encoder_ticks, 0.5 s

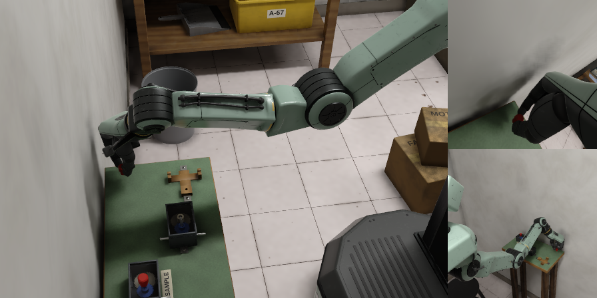R joints -4 49 56 -33 -88 62, 825 -59 45, 0 0 -100, 47 -88 0, 4, tips 20 40 149, 21 73 151, 8 52 83, -13 49 74. Torso joints 549. Base. Camera 784 837 932, -15 -70 -69, -98 21 0
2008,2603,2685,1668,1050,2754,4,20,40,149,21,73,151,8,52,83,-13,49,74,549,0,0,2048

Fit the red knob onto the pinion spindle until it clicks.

1909,2519,2923,1661,912,2676,0,21,46,148,22,67,149,8,52,81,-13,50,71,549,0,0,2048
